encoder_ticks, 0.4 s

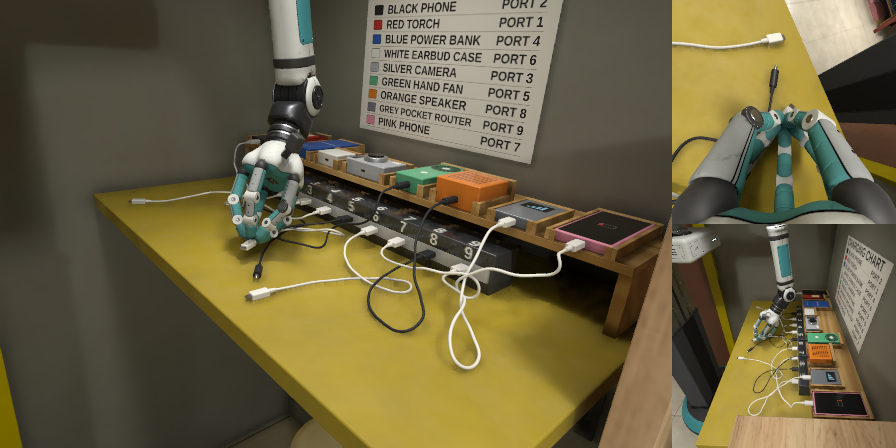R joints 1 75 97 151 -47 102, 373 -94 40, -55 -34 -76, -31 93 -20, 9, tips 0 -13 147, 8 -3 145, 7 10 146, -6 10 146, -11 -5 146. Torso joints 964. Base. Camera 27 -681 300, 62 71 -34, 77 -64 5
2061,2897,3151,3769,1508,3205,9,0,-13,147,8,-3,145,7,10,146,-6,10,146,-11,-5,146,964,0,0,2048

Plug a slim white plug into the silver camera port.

2069,2868,3231,3601,1530,3235,0,0,-7,143,4,-1,142,3,4,143,-3,4,143,-4,-1,142,964,0,0,2048
